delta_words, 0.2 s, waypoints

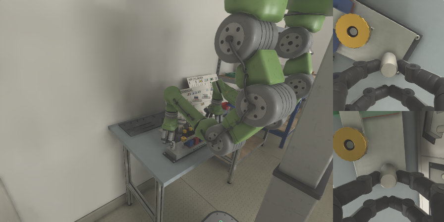R 308 482 903, 0 100 0, -55 0 83, 15, tips 18 -16 146, 18 16 146, -18 5 142, -18 -5 142. L 37 482 704, 0 100 0, -42 0 -91, 16, tips 18 16 146, 18 -16 146, -18 -5 142, -18 6 142. Base. Camera 551, 2 40 92, 100 -4 0

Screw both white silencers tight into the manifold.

R right 3 near 7 cw 25 close 15t501520491i500472486m500485492r500516491 L right 5 up 1 away 6 cw 25 close 15t500484493i500522490m500509496r500489495 B500500500
